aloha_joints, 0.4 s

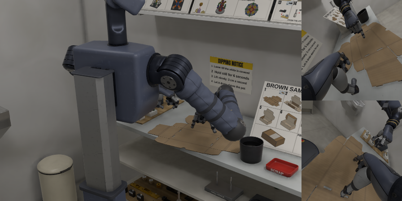R joints 26 34 -32 95 73 -80 -58, 472 -158 60, 0 -1 -100, 4 100 -1, 72, tips 15 -12 123, 15 106 124, 6 44 74, -10 40 66, -21 39 60. L joints 52 32 -63 78 90 -58 -51, 562 82 84, 1 -9 -100, -17 98 -9, 30, tips 16 -16 107, 16 -78 107, 6 -44 75, -10 -40 66, -22 -39 60. Torso joints 841. Base. Camera -1136 -871 878, 79 49 -36, 51 -86 -4
[0.913, 0.555, -1.094, 1.354, 1.572, -1.020, -0.894, 0.31, 0.016, -0.016, 0.107, 0.016, -0.078, 0.107, 0.006, -0.044, 0.075, -0.010, -0.040, 0.066, -0.022, -0.039, 0.060, 0.453, 0.594, -0.555, 1.657, 1.274, -1.397, -1.016, 0.75, 0.015, -0.012, 0.123, 0.015, 0.106, 0.124, 0.006, 0.044, 0.074, -0.010, 0.040, 0.066, -0.021, 0.039, 0.060, 0.841, 0.000, 0.000, 0.000]

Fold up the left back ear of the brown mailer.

[0.903, 0.531, -1.118, 1.296, 1.583, -0.984, -0.942, 0.32, 0.016, -0.016, 0.107, 0.016, -0.079, 0.107, 0.006, -0.044, 0.075, -0.010, -0.040, 0.066, -0.021, -0.039, 0.060, 0.435, 0.563, -0.578, 1.619, 1.240, -1.353, -1.039, 0.75, 0.015, -0.012, 0.123, 0.015, 0.106, 0.124, 0.006, 0.044, 0.074, -0.010, 0.040, 0.066, -0.021, 0.039, 0.060, 0.841, 0.000, 0.000, 0.000]
